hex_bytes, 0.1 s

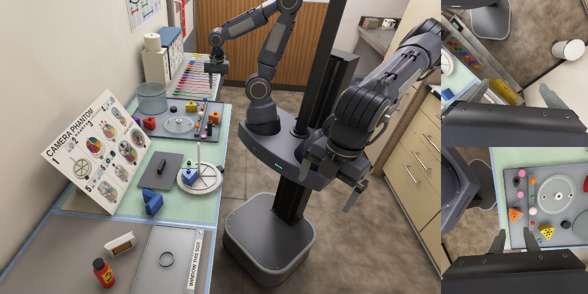R -1 548 1128, 0 100 -1, -100 0 8, 38. L 263 450 399, 0 100 0, 64 0 -77, 110. Base. Camera 758, 2 63 77, 100 -4 0

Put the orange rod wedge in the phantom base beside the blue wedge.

7F07FD8E57F97F9A05A83800800800800800800000800800800
